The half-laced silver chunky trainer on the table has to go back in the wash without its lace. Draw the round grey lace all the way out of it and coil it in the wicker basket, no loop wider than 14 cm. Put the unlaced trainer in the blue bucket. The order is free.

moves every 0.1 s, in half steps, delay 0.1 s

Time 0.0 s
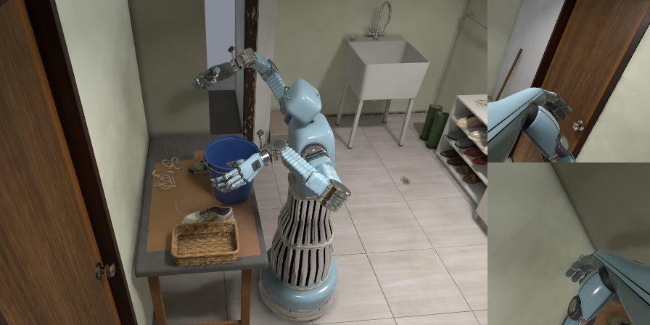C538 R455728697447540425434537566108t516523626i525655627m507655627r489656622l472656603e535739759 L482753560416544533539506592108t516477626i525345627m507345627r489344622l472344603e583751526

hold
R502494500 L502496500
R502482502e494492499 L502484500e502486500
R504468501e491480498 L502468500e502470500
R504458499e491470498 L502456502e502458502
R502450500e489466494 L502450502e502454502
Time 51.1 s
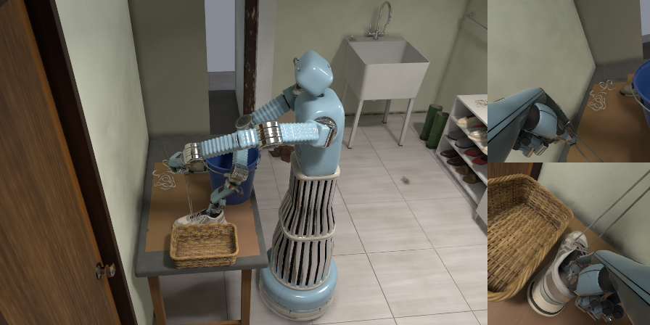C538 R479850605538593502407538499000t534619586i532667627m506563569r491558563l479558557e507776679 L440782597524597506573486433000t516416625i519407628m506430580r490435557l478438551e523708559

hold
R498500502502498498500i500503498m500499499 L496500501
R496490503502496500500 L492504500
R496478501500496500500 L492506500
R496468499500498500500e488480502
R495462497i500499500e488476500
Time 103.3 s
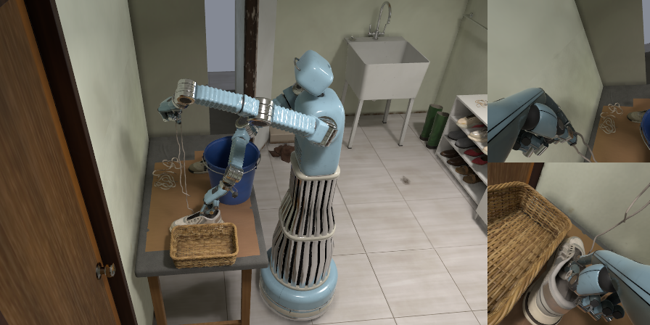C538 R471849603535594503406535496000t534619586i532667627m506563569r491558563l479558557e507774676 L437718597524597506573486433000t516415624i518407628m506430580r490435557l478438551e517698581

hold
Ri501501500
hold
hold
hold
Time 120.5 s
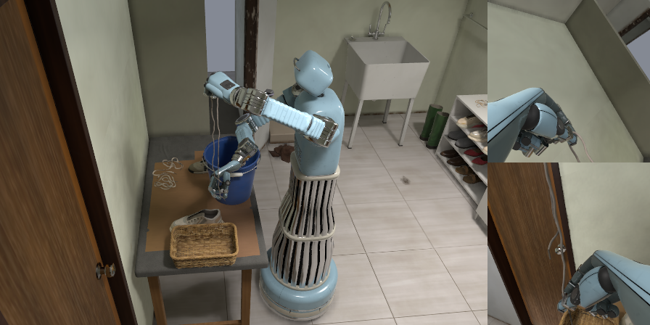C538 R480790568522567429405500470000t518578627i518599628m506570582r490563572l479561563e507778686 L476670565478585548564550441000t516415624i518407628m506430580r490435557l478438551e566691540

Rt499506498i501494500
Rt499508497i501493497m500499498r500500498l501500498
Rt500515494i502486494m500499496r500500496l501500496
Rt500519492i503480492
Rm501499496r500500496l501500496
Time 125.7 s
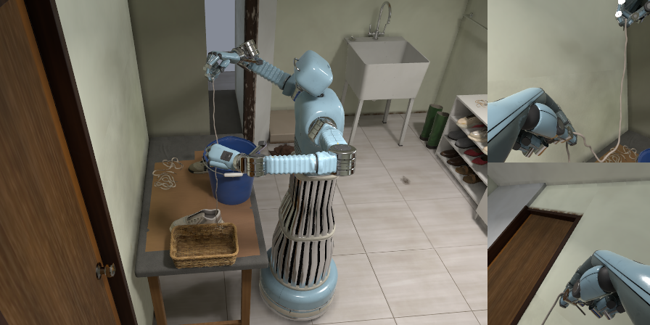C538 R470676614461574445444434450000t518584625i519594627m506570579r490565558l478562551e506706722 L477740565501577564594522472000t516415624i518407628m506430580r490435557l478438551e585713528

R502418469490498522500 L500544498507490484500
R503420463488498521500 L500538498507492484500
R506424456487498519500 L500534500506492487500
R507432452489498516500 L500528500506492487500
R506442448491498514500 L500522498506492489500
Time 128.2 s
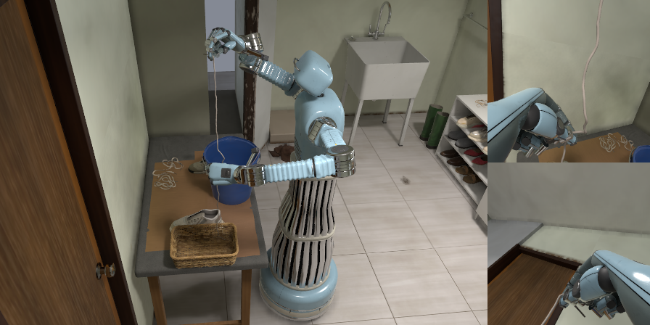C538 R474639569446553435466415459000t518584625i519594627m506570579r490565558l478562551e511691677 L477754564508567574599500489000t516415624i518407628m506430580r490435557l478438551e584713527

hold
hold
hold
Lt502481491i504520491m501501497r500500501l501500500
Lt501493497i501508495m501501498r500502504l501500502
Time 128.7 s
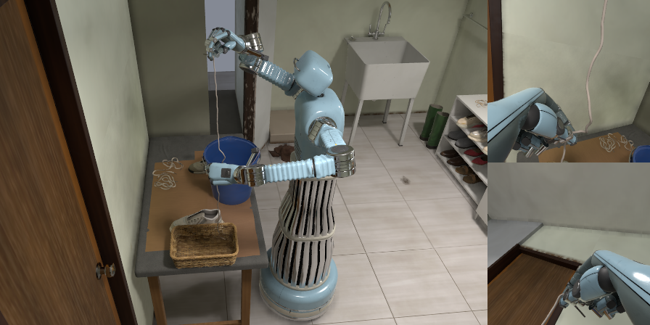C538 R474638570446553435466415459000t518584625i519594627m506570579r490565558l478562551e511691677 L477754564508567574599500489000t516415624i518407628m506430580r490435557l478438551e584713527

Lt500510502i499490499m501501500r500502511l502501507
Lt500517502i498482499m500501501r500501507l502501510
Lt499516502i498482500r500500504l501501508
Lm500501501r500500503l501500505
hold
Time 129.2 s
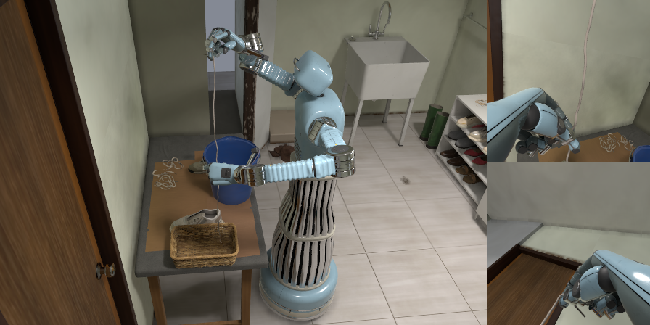C538 R474638570446553435466415459000t518584625i519594627m506570579r490565558l478562551e511691677 L477754564508567574599500489005t517431627i516389627m507431581r490437567l479439561e584713527

Lt499502500r500500503
Lr500500503
L502500500
L502500498t499503500i500498500
L499500496m500499500
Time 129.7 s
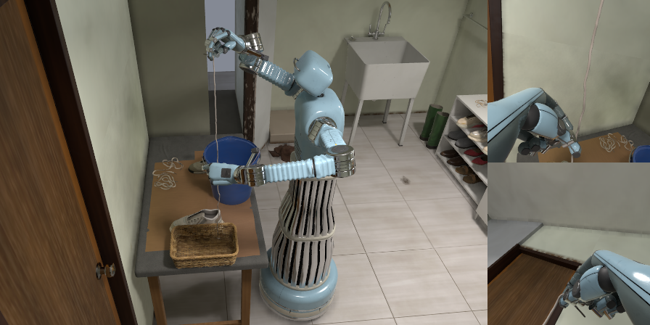C538 R474638570446553435466415459000t518584625i519594627m506570579r490565558l478562551e511691677 L477754564508567574599500489008t517434627i516387627m507431582r491437571l479439563e584713527

L498498490t500506500i500496500
L498496478m499499500
L499496465t500507500i500494500
L502496457
L509498453496502499500t499508500i500494500
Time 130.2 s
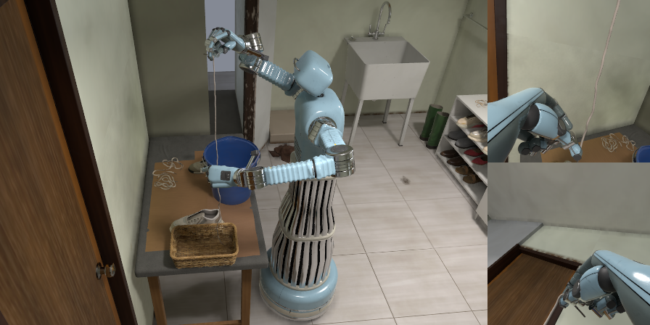C538 R474638570446553435466415459000t518584625i519594627m506570579r490565558l478562551e511691677 L477753558508567574599500489016t518439627i516381627m506431582r491437571l479439563e583713527

L524502455494504499500t499506500
L541506457490506500500t498506500i500496500m501500500
L557512460485508499500
L570516460483508497500t499505500i500497500
L575516459483510495500
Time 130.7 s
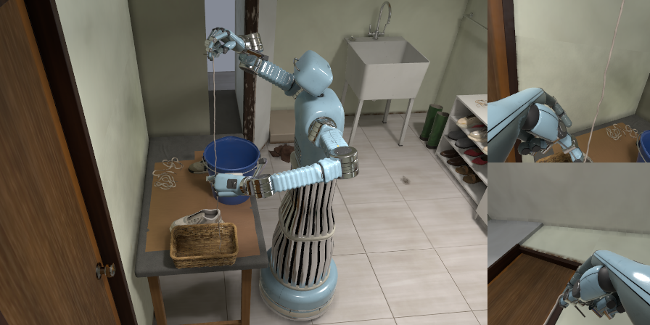C538 R474638569446553435466415459000t518584625i519594627m506570579r490565558l478562551e511691677 L488756545512574567599498484025t517445628i516375627m506431582r491437571l479439563e591716527

L570514464483510495500t499504500i500498500
L553512471485508497500
L535508481t500502500
L517504493496502499500
hold
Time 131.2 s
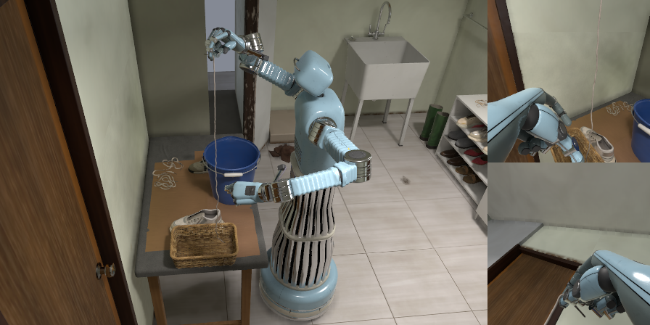C538 R475638569446553435466415459000t518584625i519594627m506570579r490565558l478562551e511691677 L503759536518581556598493479030t517448628i516373627m507431582r491437571l479439563e599719528

hold
hold
hold
hold
hold
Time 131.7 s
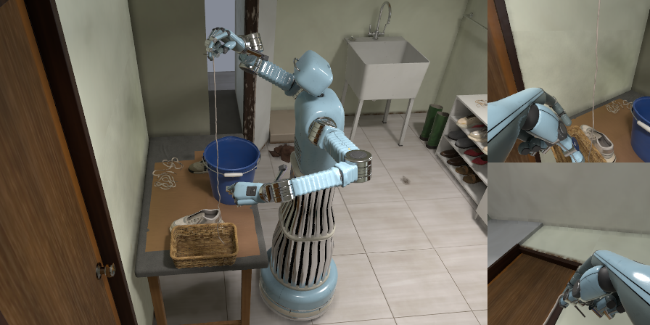C538 R474638570446553435466415459000t518584625i519594627m506570579r490565558l478562551e511691677 L503759536518581556597493479030t517449628i516373627m507431582r491437571l479439563e599719528

hold
R500500502
hold
hold
hold
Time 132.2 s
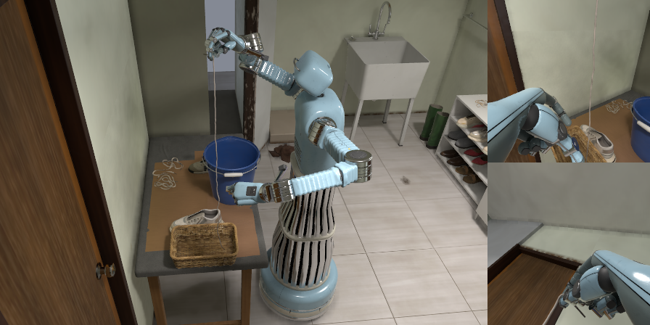C538 R474639570446553435466415459000t518584625i519594627m506570579r490565558l478562551e511691677 L503759536518581556597493479030t517449628i516373627m507431582r491437571l479439563e599719528

hold
hold
hold
hold
hold
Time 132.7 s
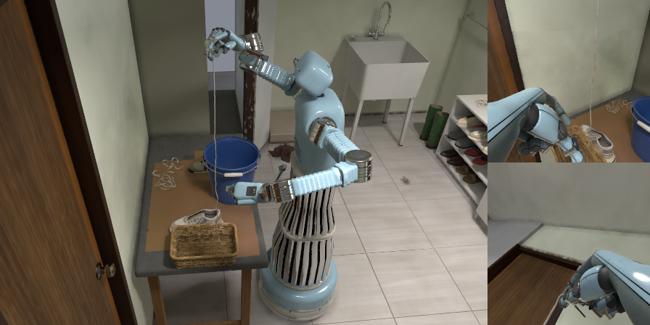C538 R474639570446553435466415459000t518584625i519594627m506570579r490565558l478562551e511691677 L503759536518581556597493479030t517449628i516373627m507431582r491437571l479439563e599719528

hold
hold
hold
hold
hold
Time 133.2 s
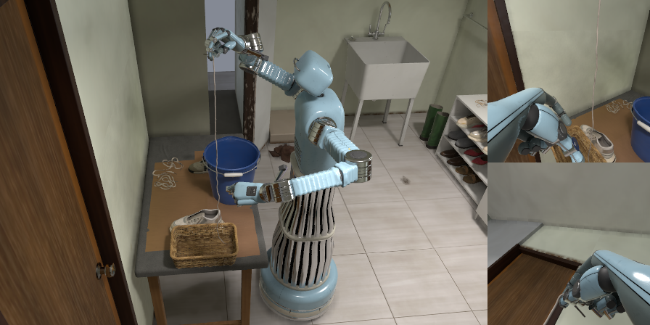C538 R474639570446553435466415459000t518584625i519594627m506570579r490565558l478562551e511691677 L503759536518581556597493479030t517449628i516373627m507431582r491437571l479439563e599719528

hold
hold
hold
hold
hold
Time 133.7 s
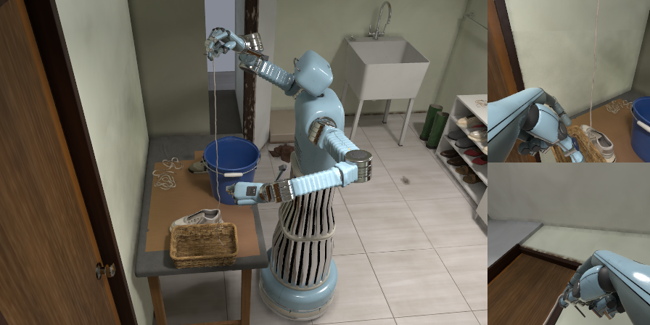C538 R474639570446553435466415459000t518584625i519594627m506570579r490565558l478562551e511691677 L503759536518581556597493479030t517449628i516373627m507431582r491437571l479439563e599719528

hold
hold
hold
hold
hold
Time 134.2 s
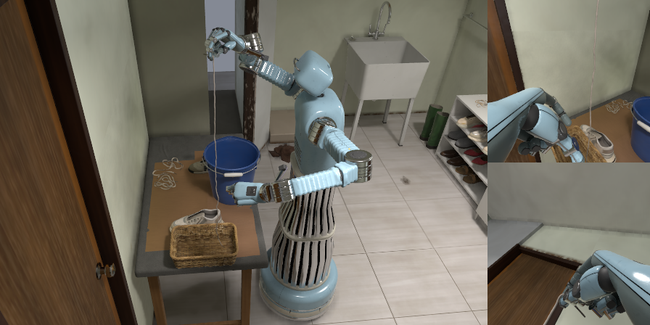C538 R474639570446553435466415459000t518584625i519594627m506570579r490565558l478562551e511691677 L503759536518581556597493479030t517449628i516373627m507431582r491437571l479439563e599719528

hold
hold
hold
hold
hold
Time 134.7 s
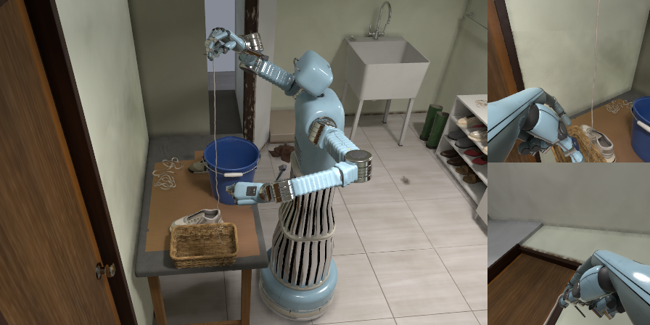C538 R474639570446553435466415459000t518584625i519594627m506570579r490565558l478562551e511691677 L503759536518581556597493479030t517449628i516373627m507431582r491437571l479439563e599719528

hold
hold
hold
hold
hold
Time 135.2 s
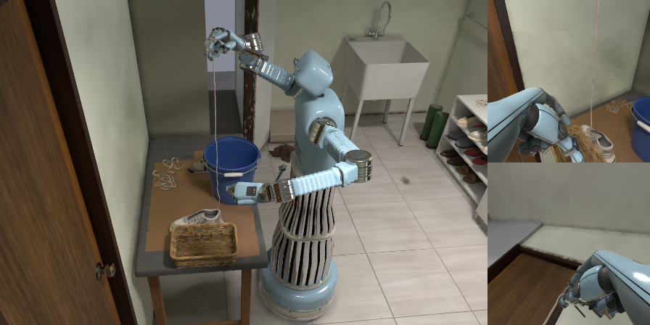C538 R474639570446553435466415459000t518584625i519594627m506570579r490565558l478562551e511691677 L503759536518581556597493479030t517449628i516373627m507431582r491437571l479439563e599719528

hold
hold
hold
hold
hold
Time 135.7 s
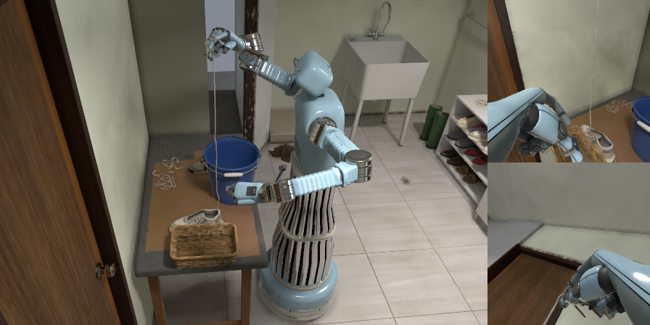C538 R474639570446553435466415459000t518584625i519594627m506570579r490565558l478562551e511691677 L503759536518581556597493479030t517449628i516373627m507431582r491437571l479439563e599719528

hold
hold
hold
hold
hold
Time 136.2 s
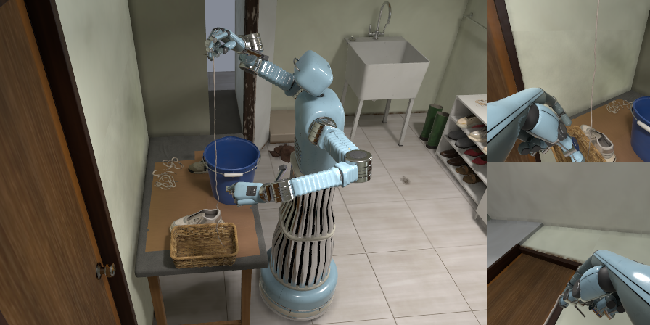C538 R474639570446553435466415459000t518584625i519594627m506570579r490565558l478562551e511691677 L503759536518581556597493479030t517449628i516373627m507431582r491437571l479439563e599719528

hold
hold
R503500504
R503502505
R505508507502500500500
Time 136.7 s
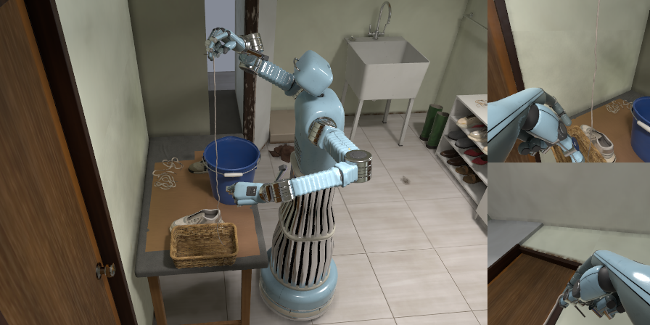C538 R475639570446553435466415459000t518584625i519594627m506570579r490565558l478562551e511691678 L503759536518581556597493479030t517449628i516373627m507431582r491437571l479439563e599719528

R506514511
R506520511504500497500
R504524511504500497500
R502528512504500497500e492506520
R500532512505500497500
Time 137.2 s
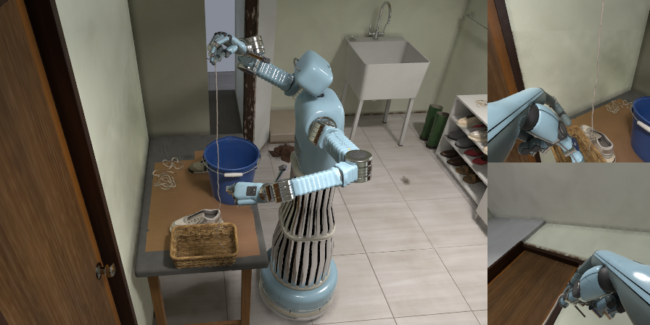C538 R476646573447556437464417456000t518584625i519594627m506570579r490565558l478562551e508693682 L503759536518581556597493479030t517449628i516373627m507431582r491437571l479439563e599719528

R496532513505500497500
R494532513505500497500
R492532512505500497500
R492532510
R491532506504500497500
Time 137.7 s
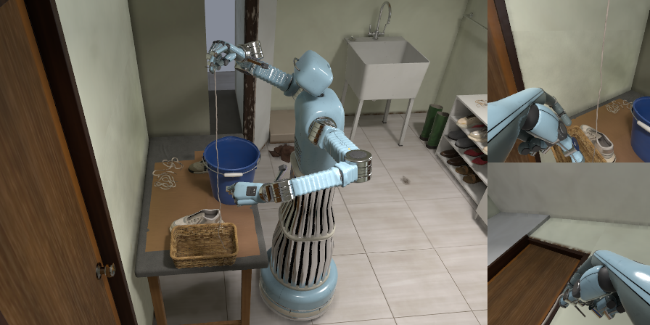C538 R474655576448560439463420453000t518584625i519594627m506570579r490565558l478562551e505697687 L503759536518581556597493479030t517449628i516373627m507431582r491437571l479439563e599719528

R487530505505500497500
R484532499505500497500
R483532495505500497500
R482534491505500497500
R484534489505500497500
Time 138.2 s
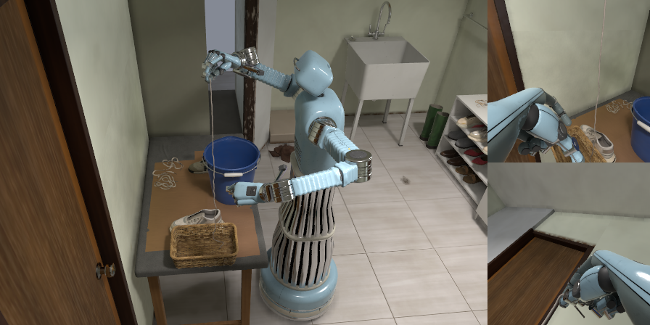C538 R470664575450564442460423449000t518584625i519594627m506570579r490565558l478562551e503701687 L503759536518581556597493479030t517449628i516373627m507431582r491437571l479439563e599719528

R485532485504500497500e498504492
R488532482504500497500e498506490
R494532481505500497500 Le498504498
R496532480505500497500
R502534479504500497500
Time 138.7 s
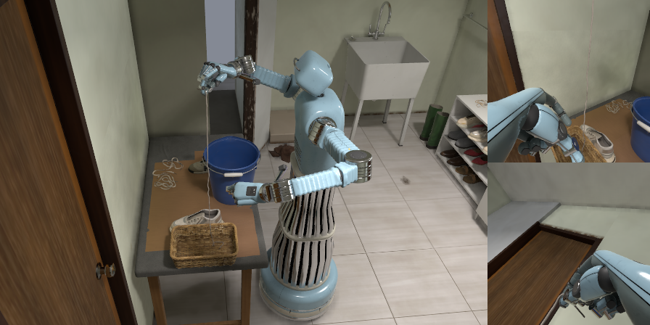C538 R467673570452568445458427446000t518584625i519594627m506570579r490565558l478562551e502703684 L503759536518581556597493479030t517449628i516373627m507431582r491437571l479439563e599719528

R506534480504502497500
R513532483505500497500
R517532484505500497500
R518534490505500497500
R521534494
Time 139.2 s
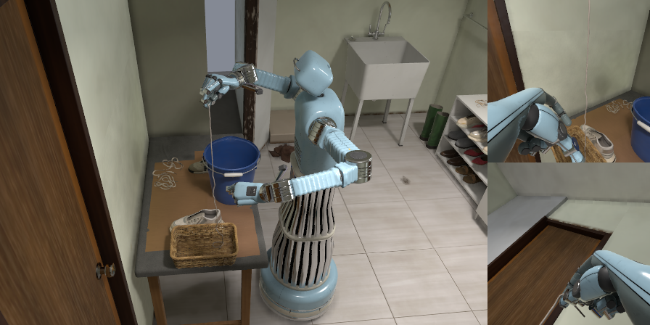C538 R471683565454572448456431443000t518584625i519594627m506570579r490565558l478562551e502706681 L503759536518581556597493479030t517449628i516373627m507431582r491437571l479439563e599719528

R522534498505500497500
R523534504505500497500
R522534510505500497500e496504511
R519534515505500497500e497502515
R514534520505500497500
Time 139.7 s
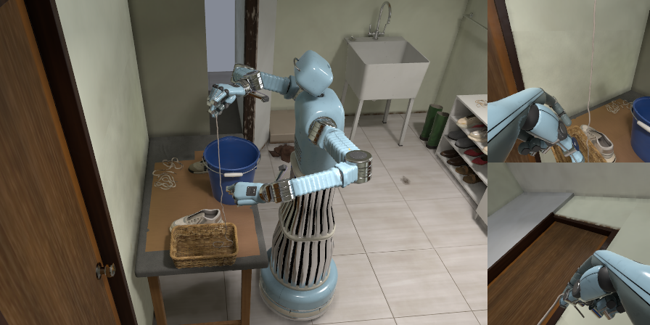C538 R477693566455575452455434440000t518584625i519594627m506570579r490565558l478562551e500709683 L503759536518581556597493479030t517449628i516373627m507431582r491437571l479439563e599719528

R511536522505500497500
R505536524505500497500
R501534524505500497500
R494534524505500497500
R488536523505500495500
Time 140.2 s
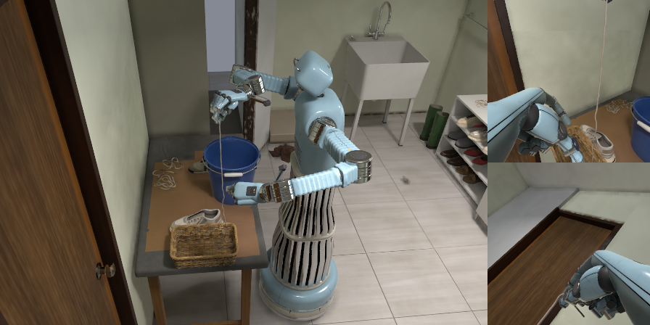C538 R477703573457579455453438437000t518584625i519594627m506570579r490565558l478562551e498713689 L503759536518581556597493479030t517449628i516373627m507431582r491437571l479439563e599719528

R483536520505500495500
R480536514505500497500
R477536509505500497500
R474536505505500497500e498508511
R475536499505500497500e498506502
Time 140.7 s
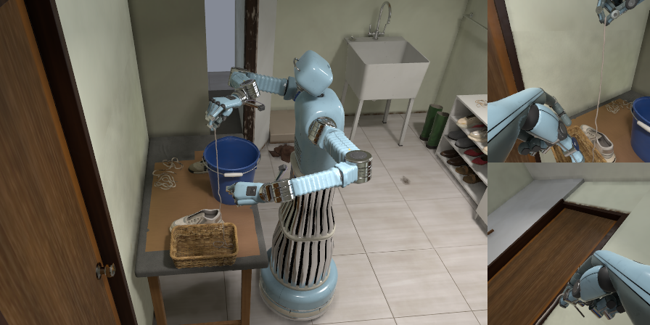C538 R472714576460582460451443434000t518584625i519594627m506570579r490565558l478562551e497718693 L503759536518581556597493479030t517449628i516373627m507431582r491437571l479439563e599719528

R476534492505500497500
R479536486505500497500
R482538483505502497500
R488538478505500497500
R493536477505500497500
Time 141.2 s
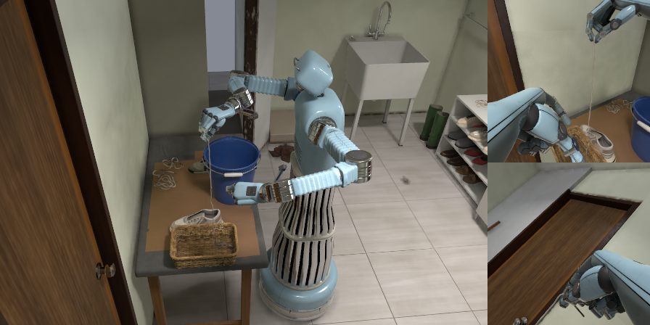C538 R466725572462586464449449431000t518584625i519594627m506570579r490565558l478562551e496722689 L503759536518581556597493479030t517449628i516373627m507431582r491437571l479439563e599719528

R499536476504500497500
R501536475504500497500
R504536477505500497500
R508534480
R509526486504500499500
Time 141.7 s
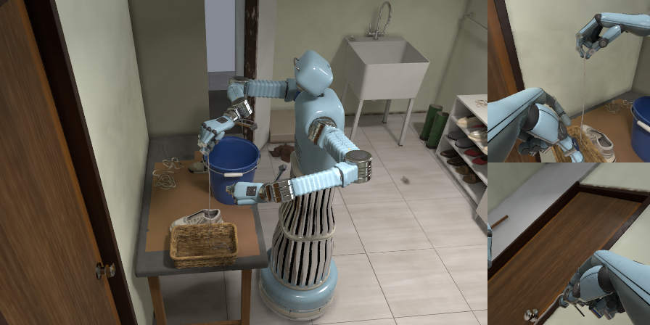C538 R467735565465588468448453429000t518584625i519594627m506570579r490565558l478562551e496726682 L503759536518581556597493479030t517449628i516373627m507431582r491437571l479439563e599719528

R512520487
R511510492502502500500
R509506494
hold
hold
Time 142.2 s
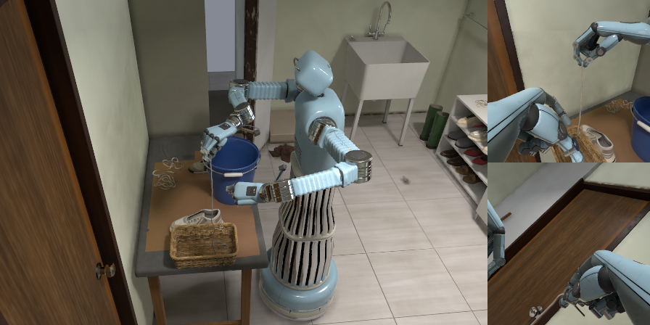C538 R469738563465589470447455428000t518584625i519594627m506570579r490565558l478562551e497727679 L503759536518581556597493479030t517449628i516373627m507431582r491437571l479439563e599719528

hold
hold
hold
R502498502
Re499494504
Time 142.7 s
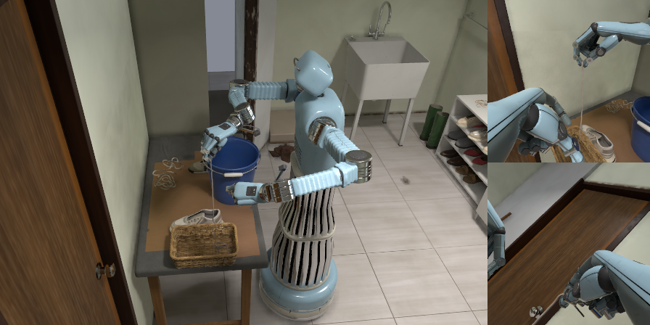C538 R469738563465589470447455428000t518584625i519594627m506570579r490565558l478562551e497727679 L503759536518581556597493479030t517449628i516373627m507431582r491437571l479439563e599719528

hold
hold
hold
hold
hold
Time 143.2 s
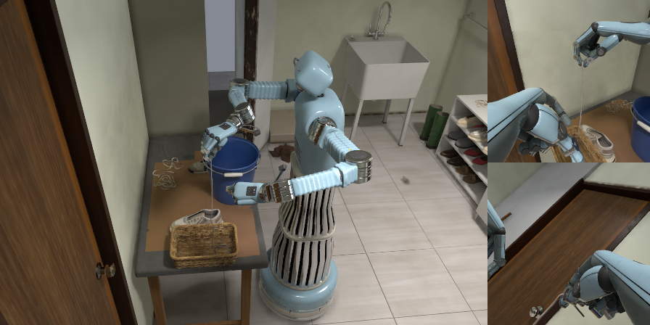C538 R469738563465589470447455428000t518584625i519594627m506570579r490565558l478562551e497726679 L503759536518581556597493479030t517449628i516373627m507431582r491437571l479439563e599719528

hold
hold
hold
hold
hold
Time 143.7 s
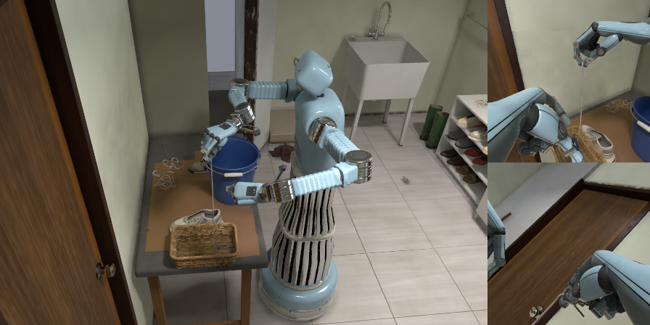C538 R469738563465589470447455428000t518584625i519594627m506570579r490565558l478562551e497726679 L503759536518581556597493479030t517449628i516373627m507431582r491437571l479439563e599719528

hold
hold
hold
hold
hold
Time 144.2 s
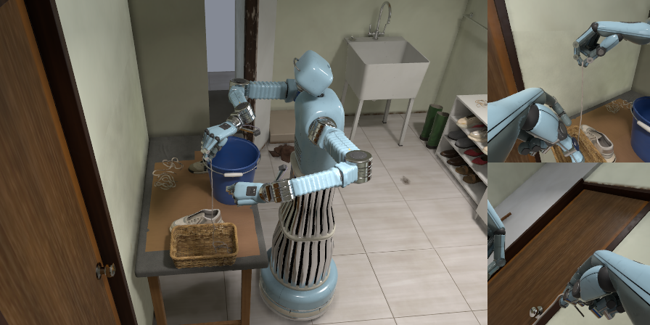C538 R469738563465589470447455428000t518584625i519594627m506570579r490565558l478562551e497726679 L503759536518581556597493479030t517449628i516373627m507431582r491437571l479439563e599719528

hold
hold
hold
hold
hold
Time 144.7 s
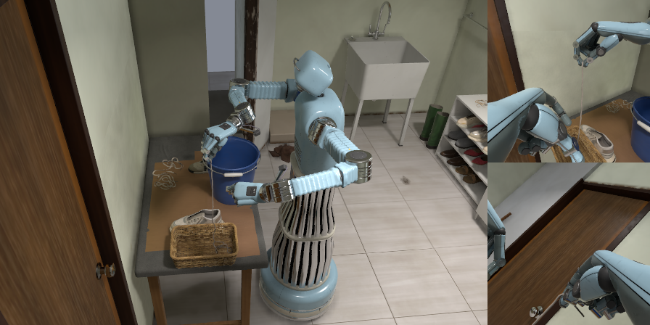C538 R469738563465589470447455428000t518584625i519594627m506570579r490565558l478562551e497726679 L503759536518581556597493479030t517449628i516373627m507431582r491437571l479439563e599719528

hold
hold
R500482502498500500500
R499462504495500503500
R499442504493500505500 L500498502
R499428504491498506500e504470507
